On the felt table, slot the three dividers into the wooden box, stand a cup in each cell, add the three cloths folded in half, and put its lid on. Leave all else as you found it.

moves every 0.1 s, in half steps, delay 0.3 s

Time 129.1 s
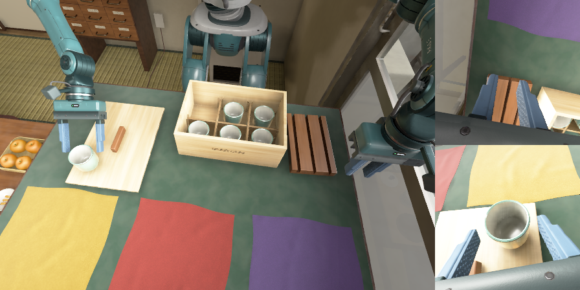C558 R417633328502562421400500497077e380574433 L573608303500600500401500512026e603555372

R500476494527522497500
R499486496523522494500
R499492498521524488500
R497496499521526488500
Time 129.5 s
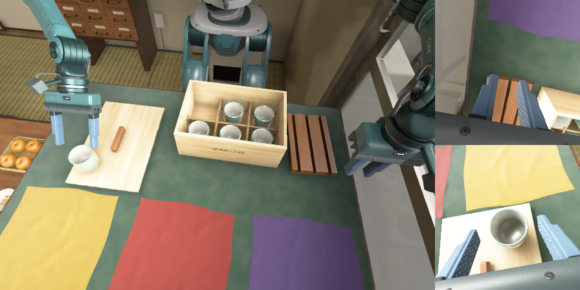C558 R417626327495573432400501509077e380569427 L573608303500600500401500512026e603556372

R499498498519526489500
R501498497519524489500
R499500498519524489500
R499500498519526489500
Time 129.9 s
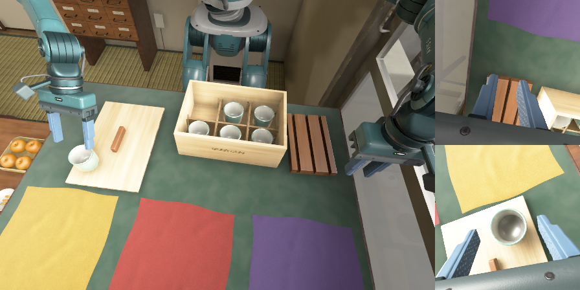C558 R416624327489584447404504526077e383567420 L573608303500600500401500512026e603556372

R502500499521526486500
R504498499521524486500
R501500497519524489500
R501500497519526489500
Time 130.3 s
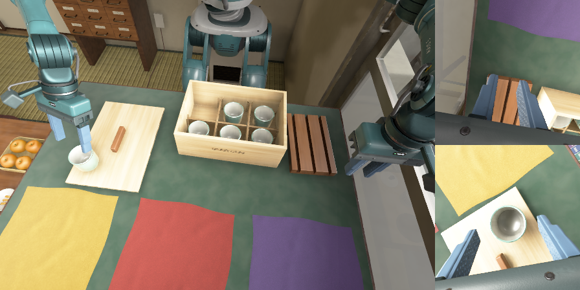C558 R416624326488592462411507545077e387566414 L573608303500600500401500512026e603556372

R501500497519526489500
R502500499519524489500
R502502499519524489500
R502502499519524489500
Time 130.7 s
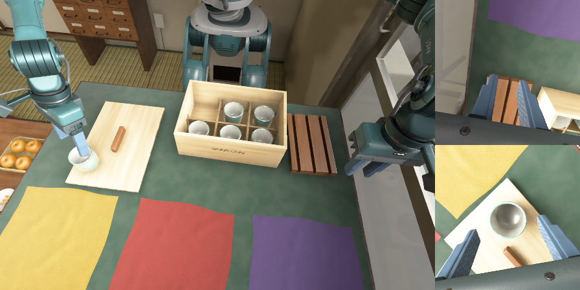C558 R417624326491597478421507561077e391566407 L573608303500600500401500512026e603556372

R502504499518522490500
R503512497513516493500
R502520495507508495500
R501524496
